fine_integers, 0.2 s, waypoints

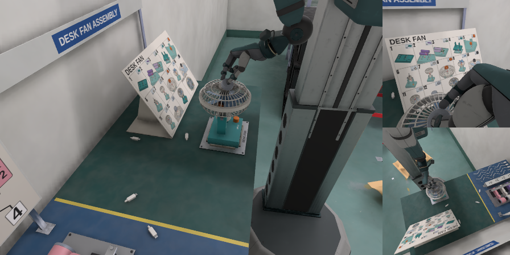R 21 -375 239, 40 -49 -77, -79 -62 -1, 6, tips 15 30 125, 16 59 125, 6 44 75. Base. Camera 728 -350 608, -76 -16 -63, -17 98 -4
2069,-37462,23940,24414,-11932,8758,618,1484,3025,12464,1568,5915,12516,634,4370,7451,0,0,0

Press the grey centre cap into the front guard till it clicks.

1796,-37295,22822,24518,-11847,8583,0,-264,3826,12063,1568,5608,12419,631,4362,7453,-7,-3,-4
